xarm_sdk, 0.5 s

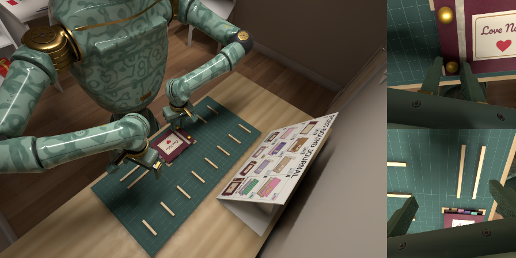R 402 -232 124, 0 2 -100, -96 -28 -1, 110. L 328 14 48, 1 1 -100, -34 -94 -1, 28. Base. Camera 693 -396 780, -34 49 -80, 74 66 9
right.set_servo_cartesian([402.1, -232.3, 124.3, -179.4, 1.1, -73.5])
right.set_gripper_position(849)
left.set_servo_cartesian([328.1, 13.8, 48.5, -179.4, -0.5, -19.9])
left.set_gripper_position(215)
base.move(0.0, 0.0, 0.0)

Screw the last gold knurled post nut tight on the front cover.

right.set_servo_cartesian([402.0, -232.3, 124.0, -179.4, 1.0, -73.5])
right.set_gripper_position(850)
left.set_servo_cartesian([328.0, 13.9, 48.9, -179.7, -1.0, 29.7])
